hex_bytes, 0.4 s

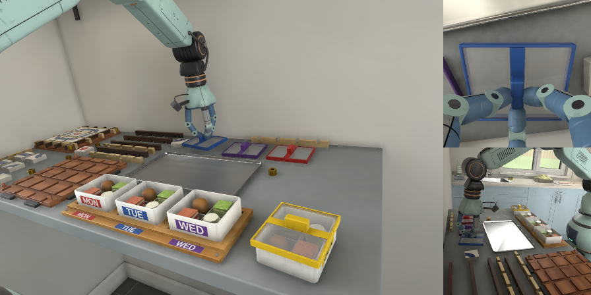R -75 242 803, 4 100 4, -36 -3 93, 10, tips 0 -13 145, 12 7 145, -11 6 145. Base. Camera 1146, -4 34 94, 99 11 0

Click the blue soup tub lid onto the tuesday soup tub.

AD03F76AC7F480E741FFF800800800800800800800800800800800800
